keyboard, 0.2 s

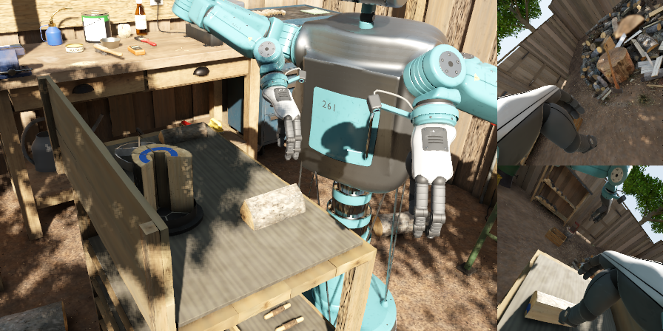R 98 446 912, 2 99 -14, 22 -14 -96, 75, tips 15 2 124, 21 92 125, 4 92 125. L 263 377 542, 5 100 -8, 17 7 98, 47, tips 16 -15 125, 21 -78 126, 4 -78 126. Base. Camera 620, 1 48 88, 100 -2 0

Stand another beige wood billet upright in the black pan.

R> d9 f21 q8 x1
